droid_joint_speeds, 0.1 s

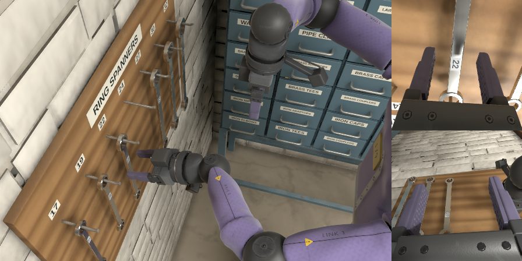R joints 100 27 -70 99 -77 112 -104, 323 -61 1453, 0 0 -100, 0 100 0, 68. L joints 71 24 -94 80 -3 -57 95, 545 64 1305, 95 0 -31, 0 100 1, 46. Torso joints 716. Camera 290 462 2033, 18 -57 -80, -96 -28 -1

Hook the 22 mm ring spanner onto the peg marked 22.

[0.01, -0.01, 0.00, -0.03, 0.01, 0.01, -0.01, 0.00, -0.07, 0.37, -0.13, 1.08, -0.15, -0.73, 0.11, 0.33, -0.006]
